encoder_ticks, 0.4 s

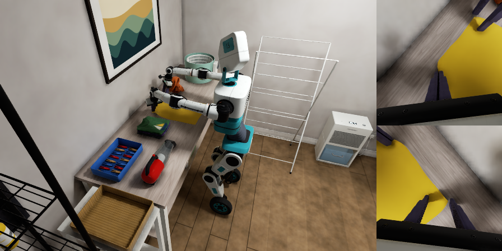R joints 83 15 -70 24 80 -78 -37, 704 -231 16, 20 19 -96, 70 -72 0, 62. L joints 95 4 -117 43 -62 49 -10, 691 7 18, 32 -31 -89, -69 -72 0, 2. Torso joints 335. Base. Camera -175 1373 1111, 29 -73 -62, -93 -37 0
2990,2214,1248,2317,2961,1163,1623,62,3125,2089,717,2541,1342,2611,1930,2,335,0,0,2048

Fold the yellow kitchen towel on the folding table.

2984,2214,1250,2315,2961,1169,1621,56,3119,2084,718,2531,1344,2614,1924,0,335,0,0,2048
